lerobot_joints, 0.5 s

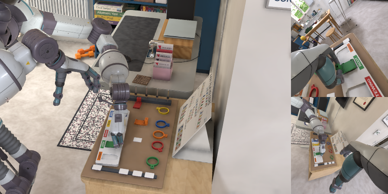R joints 82 91 -29 130 111 -74 -1, 477 -341 524, 0 0 -100, 72 70 0, 119, tips 21 -14 152, 30 130 154, 6 130 155. L joints 92 38 -97 107 -109 42 161, 591 -24 43, 10 6 -99, -4 100 5, 9, tips 24 -37 133, 26 -76 135, 9 -56 79. Torso joints 469. Camera 739 -1412 1230, -2 84 -55, 100 4 3
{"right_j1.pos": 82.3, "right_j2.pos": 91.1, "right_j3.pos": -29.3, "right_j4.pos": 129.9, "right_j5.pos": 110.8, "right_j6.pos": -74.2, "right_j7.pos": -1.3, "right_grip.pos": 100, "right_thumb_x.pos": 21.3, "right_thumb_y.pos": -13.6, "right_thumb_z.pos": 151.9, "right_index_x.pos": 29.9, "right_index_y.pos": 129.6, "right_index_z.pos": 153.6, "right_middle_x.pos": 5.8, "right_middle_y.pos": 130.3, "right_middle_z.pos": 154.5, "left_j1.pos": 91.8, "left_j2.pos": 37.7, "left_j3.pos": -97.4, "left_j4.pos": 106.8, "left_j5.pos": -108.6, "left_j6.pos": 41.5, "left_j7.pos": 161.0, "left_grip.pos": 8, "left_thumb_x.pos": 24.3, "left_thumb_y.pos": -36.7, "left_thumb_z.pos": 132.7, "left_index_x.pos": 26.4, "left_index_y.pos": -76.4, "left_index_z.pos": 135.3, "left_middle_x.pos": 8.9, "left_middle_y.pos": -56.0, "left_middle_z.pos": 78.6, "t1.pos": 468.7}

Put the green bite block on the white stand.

{"right_j1.pos": 82.3, "right_j2.pos": 91.2, "right_j3.pos": -29.4, "right_j4.pos": 129.9, "right_j5.pos": 110.9, "right_j6.pos": -74.1, "right_j7.pos": -1.4, "right_grip.pos": 100, "right_thumb_x.pos": 21.2, "right_thumb_y.pos": -13.5, "right_thumb_z.pos": 151.9, "right_index_x.pos": 30.0, "right_index_y.pos": 129.5, "right_index_z.pos": 153.6, "right_middle_x.pos": 5.7, "right_middle_y.pos": 130.2, "right_middle_z.pos": 154.5, "left_j1.pos": 89.9, "left_j2.pos": 38.3, "left_j3.pos": -95.9, "left_j4.pos": 102.8, "left_j5.pos": -95.6, "left_j6.pos": 39.0, "left_j7.pos": 150.6, "left_grip.pos": 0, "left_thumb_x.pos": 25.2, "left_thumb_y.pos": -41.9, "left_thumb_z.pos": 130.5, "left_index_x.pos": 27.4, "left_index_y.pos": -70.6, "left_index_z.pos": 132.6, "left_middle_x.pos": 8.9, "left_middle_y.pos": -56.0, "left_middle_z.pos": 78.5, "t1.pos": 468.6}
